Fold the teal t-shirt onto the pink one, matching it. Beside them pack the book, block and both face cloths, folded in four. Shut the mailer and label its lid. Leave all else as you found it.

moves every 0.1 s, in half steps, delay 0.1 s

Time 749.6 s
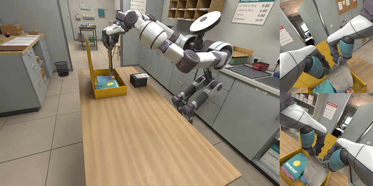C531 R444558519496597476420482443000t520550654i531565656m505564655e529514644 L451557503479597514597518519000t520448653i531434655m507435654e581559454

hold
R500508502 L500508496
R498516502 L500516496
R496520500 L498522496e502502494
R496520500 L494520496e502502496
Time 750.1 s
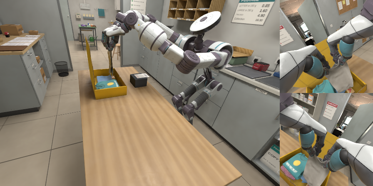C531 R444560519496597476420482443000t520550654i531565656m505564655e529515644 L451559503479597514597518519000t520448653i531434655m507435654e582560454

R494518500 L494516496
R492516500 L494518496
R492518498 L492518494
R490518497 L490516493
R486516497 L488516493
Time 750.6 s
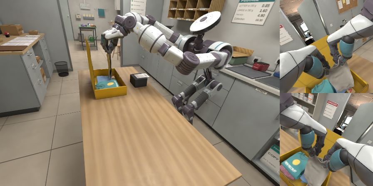C531 R442565518496597476419483443000t520550654i531565656m505564655e528517643 L449564502479597514597518519000t520448653i531434655m507435654e582562454

R484516497498500502500 L486516493500498502500
R484516497498500504500e494518502 L484516491498498504500
R484518497498500506500 L482518491498500506500
R480518495 L482520491498500506500
R480518495498500504500 L483520489500500506500
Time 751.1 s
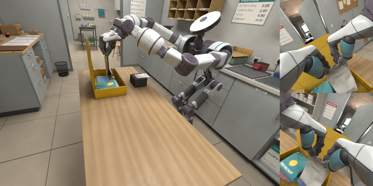C531 R438569517494596474420480444000t520550654i531565656m505564655e526521642 L445568501477596513596520519000t520448653i531434655m507435654e581564455

R480518495496500504500 L481518489500500504500
R480518495496500506500 L480518491498500504500
R480520497496500506500 L482518493498500508500
R482522497496500508500 L484522493497500510500
R482522495496500508500 L484524491497500510500
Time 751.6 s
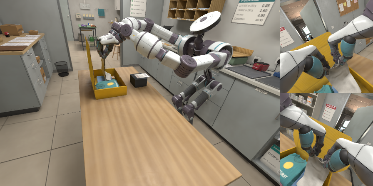C531 R432575515489595471421474444000t520550654i531565656m505564655e524524640 L439573499471595512595526519000t520448653i531434655m507435654e580568456

R484520495496500508500 L482522491497500510500
R482520497494500508500 L482522491497500510500
R482522497494500508500 L484522491497500510500e504514494
R482524497496500508500 L484524491499500510500
R484522495496500508500e492520498 L484522491499500510500
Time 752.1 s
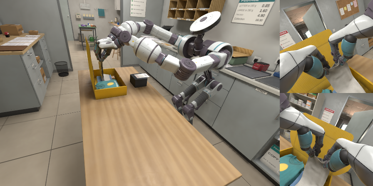C531 R428580513484593467423467446000t520550654i531565656m505564655e523528639 L435579497464593511593533518000t520448653i531434655m507435654e581573455

R484522495493500510500e492526504 L483526489497498510500
R482524497493500510500 L482526491497498510500
R482526497494500508500 L484528493497500510500
R484522495494500508500 L484524491497500510500
R490514495 L490516493
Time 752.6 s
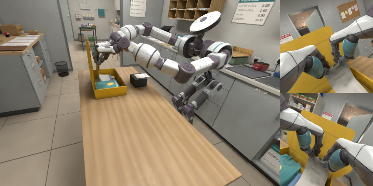C531 R423586512477590462426458447000t520550654i531565656m505563655e521533638 L430585496456590509589542518000t520448653i531434655m507435654e581578455

hold
R502498502 L502498498
hold
hold
hold
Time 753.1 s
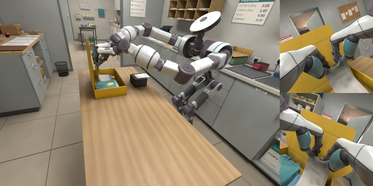C531 R422587511475588461427456448000t520550654i531565656m505563655e521535638 L428587495454588509588544518000t520448653i531434655m507435654e581580456

R490512497498500504500e496516500 L492514496500500504500
R484524495496500506500e492534500 L484526493498500508500
R484532497496500508500 L484534493497500510500
R488530499496500508500 L490532495497500510500
R496524502494500508500 L496526500497500510500
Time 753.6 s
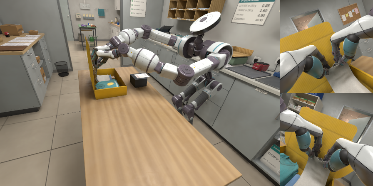C531 R419592510472587459428452449000t520550654i531565656m505563655e519540638 L426591494450586508586548517000t520448653i531434655m507435654e581584456

R502520506494500508500 L502522502498500508500
R511520511 L512522509500500504500
R519520515500500498500 L521520513500500500500e515512487
R529516518502500496500 L529518516500500496500
R533514520502500496500 L533516518502500494500
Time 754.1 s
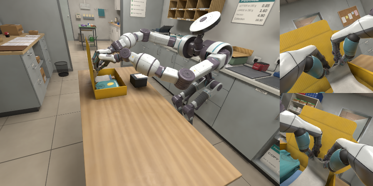C531 R421598512469584456430449451000t520550654i531565656m505563655e518549643 L428598496446584507584552516000t520448653i531434655m507435654e584590455

R529520518504500496500 L529518516
R521522515504500496500 L521520511500500496500
R515524511502500496500 L516524509500500494500
R514524509502500494500 L514524507500500494500
R512524509 L512524507500500494500
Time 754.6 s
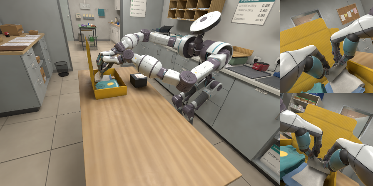C531 R428603516471586459428452450000t520550654i531565656m505563655e519550649 L435603500450586508586548517000t520448653i531434655m507435654e587593452

R512522507502500496500 L512524505500500494500
R510524507 L510522505
R508522506502500498500 L508522502e506506494
R508524504 L506524502502500498500
R506524504502500498500 L506524500
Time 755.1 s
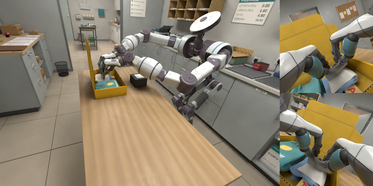C531 R430609518473588460427455449000t520550654i531565656m505563655e519552651 L437609501453588508587546517000t520448653i531434655m507435654e588596451

R506524504 L506524500500500498500
R504520502 L504522500
R502514502 L502512500
hold
hold
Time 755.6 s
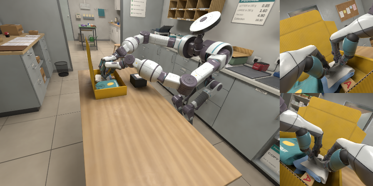C531 R432615518474588461427456449000t520550654i531565656m505563655e519555652 L438614502454588509588544518000t520448653i531434655m507435654e589599451

hold
R500502502504500494500 L506500498500500494500
R498502504506500492500t507539481 L512502499503500490500i498526487
R500496504507500490500t505530487i497479490m502491494 L512498497503500488500t505472488i498519491m500508496
R502498508509500490500t503515495i498490495m501496497 L508496496503500488500t503489496i499509496m499503498
R500494508509500490500t502500499i498502498m500504499 L506494496501500486500t502504500i499498499m499496500
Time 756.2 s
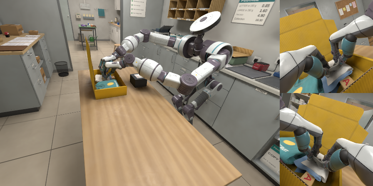C531 R432615518478590463425460447000t520550654i532565656m505563655e519550649 L440615503458590510590540518000t519448653i530434655m507435654e589597451

R502494508509500488500t501500500i497499499m500500499 L504496496501500486500t502503500i499501499m500499500
R502492506509500488500t501497500i498501499m500503500 L504494498503500486500t501506500i499498499m500495501e492474502
R504492504509500490500i499500499m500503500e501486490 L504492500503500488500i500499499m500497500
R506494502506500492500t501495500i500504499m500506500e500496496 L504492502503500490500t500506500i500495499m500495500
R506496502504500494500t500498500i500501500m500501500 L504496504t500502500i500498500m500498500
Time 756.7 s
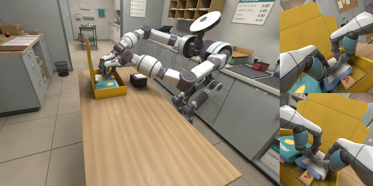C531 R433613520487595470421472445001t521547653i529569655m506568654e520542645 L442613502469594512594528519004t521454653i530430654m506430654e587591452

R506496502502500496500t500497500i500504500m500503500 L504496502500500494500t500504500i500495501m500496500
R506496502502500496500i500502500m500501500 L504496500500500494500t500502500i500497501
R506498502502500496500t500495500i501505500m500505500 L504496500t500505500i500495500m500494500
R504496502502500496500t500499500i501501500m500501500 L504498500500500496500t500501500i500499500m500498500
R504496502504500496500t500496500i500503500m500504500 L504496500502500494500t500504500i500496500m500496500
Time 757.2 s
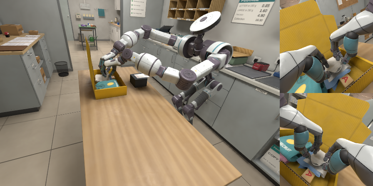C531 R435613521491596473420477444010t521543653i530573654m506573654e520541645 L443613503474596513595523519015t521460653i530424655m506424654e586590452

R504496502504500496500t500499500i500501500m500501500 L504496500t500502500i500498500m500498500
R504496502502500496500t500496500i500505500m500505500 L504496500500500496500t500505500i500495500m500495500
R504492502502500496500t500499500i500501500m500501500 L504494500500500494500t500502500i500498500m500499500
R504484502502500496500t500496500i500504500m500504500 L504484502t500504500i500496500m500496500
R504476504t500499500i500501500m500501500 L506476502500500496500t500502500i500498500m500498500
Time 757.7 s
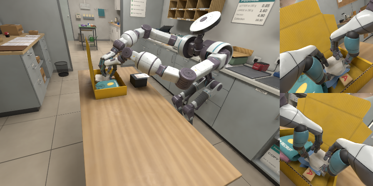C531 R436611522495597475420481444019t521539653i530578654m506578654e520539645 L445611502479597514596519519026t521465653i530419654m506419654e585588453

R504466502502500498500t500496500i500504500m500504500 L506466500t500505500i500495500m500495500
R504462502502500496500t500493500i500507500m500507500 L504462500500500498500t500507500i500493500m500493500
R504476502t500490500i500510500m500510500 L504474500t501509500i500491500m500491500
Rt500489500i500510500m500510500
R498502500 Lt500504500
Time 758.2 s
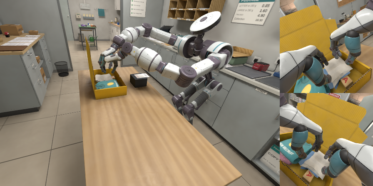C531 R437604523497597477419484443035t521531654i530586654m506586654e521536646 L446604503481597514597517520042t521473653i530411655m506410654e584584453

hold
hold
hold
R500498502 L500498502
L500498504
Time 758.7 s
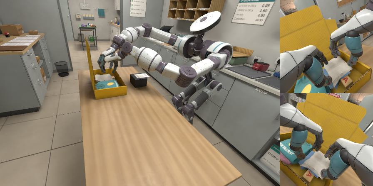C531 R437604523497597477419484443048t521524653i530592654m506592654e521536646 L446604503481597514597516519049t521477653i530407655m506407654e584584453

hold
hold
hold
R498486504498500498500 L502484498
R498474508496502494500 L506470494498498500500e500476494
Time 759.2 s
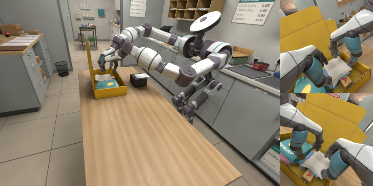C531 R437604523498597477419484443048t521523653i530592654m506592654e521536646 L446603503481597514597516519049t521477653i530407655m506407654e584584453

R495466510494502494500 L508460492496496500500
R495468512492502494500 L508458492496496500500
R493470516492502492500 L507456490496496500500
R491470518494502492500 L505456490496496500500
R491468518494502494500 L505454490496496500500
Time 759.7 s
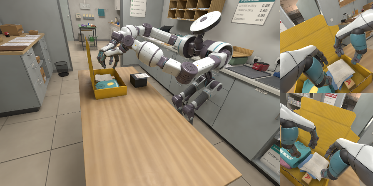C531 R436595526504596471417487446048t521523653i530592654m506592654e522536649 L448592501480597510596517522049t521477653i530407655m506407654e584578452

R493466518492502494500 L507450488496496500500
R491464520490504491500 L507446486496494498500e498462500
R487466523489504487500 L505446486496494496500t500499500i500501500m500501500e498458502
R482466527487504487500 L503442484496494498500e492454506
R480468529487504487500 L501440482496492498500
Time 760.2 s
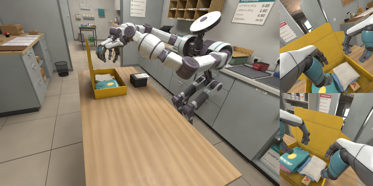C531 R433585531511592463414489449048t521523653i530592654m506592654e523537653 L449578497481598506595517526048t521476653i530408655m506408654e583569452

R478466531485504487500 L501436482496492496500
R476466531485504487500i500501500m500501500 L499434480496494496500
R472466534487506487500 L499432478496494498500
R470464536487506487500 L497430476496494498500
R468464538487504489500 L498428472494494498500e491442520
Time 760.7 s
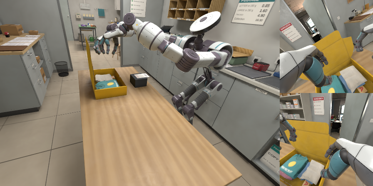C531 R427576539519585450411493455049t521523653i530593654m506593654e523541656 L449560491483599502594515532047t521476653i530408655m506408654e581557455

R466464540487504489500 L496426472494492498500e495442522
R463462544487506487500 L496422472496492498500e493440526
R461462546487506487500 L494420470496494498500t500499500i500501500m500501500
R461466546487504487500 L494418468494494498500t500496500i500502500
R462464542487504489500 L494420470494494498500t500499500i500501500
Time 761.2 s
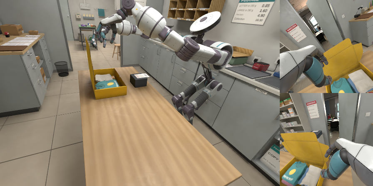C531 R417565551526575439409498459049t521523653i530593654m506593654e522543656 L448540483486599497592514537046t521475653i530409654m506409654e579542462

R476478527492502494500 L497452482
L498484494
hold
hold
hold
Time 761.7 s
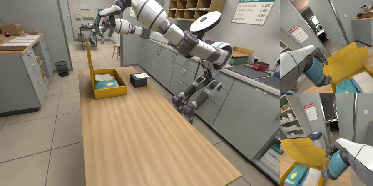C531 R414561555528571435408500460049t521523653i530593654m506593654e521544653 L447531479487599495591514539045t521474653i530410654m506409654e577534468

hold
L500500502
hold
hold
hold
B504500500
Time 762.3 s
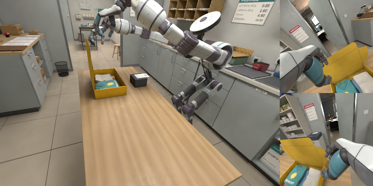C531 R413561555528571435408500460049t521523653i530593654m506593654e521544653 L447531479487599494591514539045t521474653i530410654m506409654e577534468

L500500502 B517499500
B533499500
B545500500
R484518495500500498500 B549500500
R492508496 B545500500
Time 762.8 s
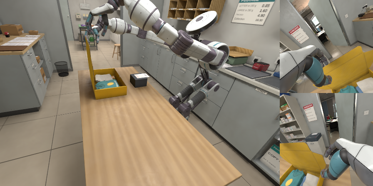C531 R403560551527571435408499461049t521523653i530593654m506593654e510544649 L437530476486599494591515538045t521475653i530410654m506409654e566534463

B533500500
B515500500
hold
L514488505500498502500
hold
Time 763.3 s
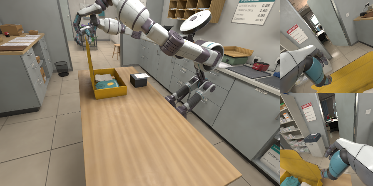C531 R389561545528571435408500460049t521523653i530593654m506593654e497544643 L423531469487599495591514539045t521475653i530410654m506409654e552534458

hold
hold
hold
hold
hold
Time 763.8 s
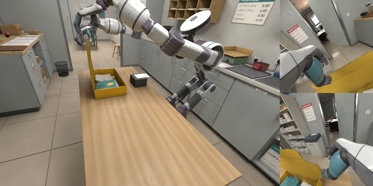C531 R389562545528571435408500460049t521523653i530593654m506593654e497544643 L422531469487599495591514539045t521475653i530410654m506409654e553534458

hold
L496514498500500498500i500501500
L494528496t500496500i500504500m500504500
L494532496502500496500i500505500
L498528498t500496500i500505500m500504500
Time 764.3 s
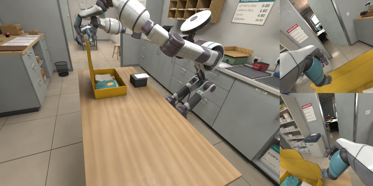C531 R389561545528571435408500460049t521523653i530593654m506593654e497544643 L422535469488599495591513539041t521473653i530412654m506411654e553535458

L498524500500500498500t500496500i500505500m500504500
L498524498500500498500i500505500m500504500
L498526500t500496500i500505500m500504500
L498526500502500498500t500496500i500505500m500504500
L498524498t500496500m500504500
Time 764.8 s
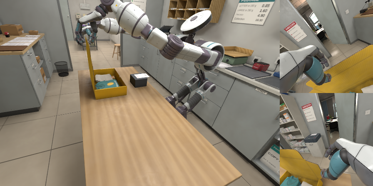C531 R389561545528571435408500460049t521523653i530593654m506593654e497544643 L422542469490599496591511539028t522467653i530420655m506418654e552540456

L498520498500500498500t500496500i500503500m500504500
L500518500t500496500i500502500m500504500
L500512500500500498500t500496500i500502500m500504500
Lt500499500m500501500
Lt500493498i500505498m500502499
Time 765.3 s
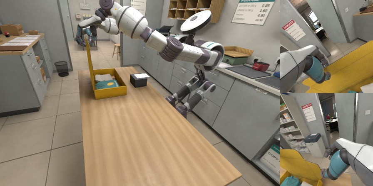C531 R389561545528571435408500460049t521523653i530593654m506593654e497544643 L422546468492600496591509539017t522461653i530425655m506424654e552543456

L500500500t499498500i500501500m500501500
Lt500497499i500501500
Lt500503501i500498501m500500501
Lt500499501i500502501m500503501
Lt500498500i500502500m500501500
Lt501489497i500508497m500504498
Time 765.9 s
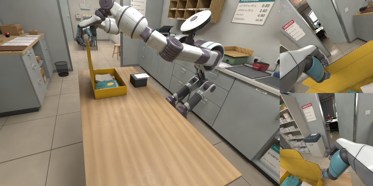C531 R389561545528571435408500460049t521523653i530593654m506593654e497544643 L422546468492600496591509539012t522458653i530427655m506426655e552542456

Lt500498500i500501500m500502500
Lt499499501i500502501m500504500
Lt499505501i500496501m500504500
Lm500505500
Lt500503500m500504500
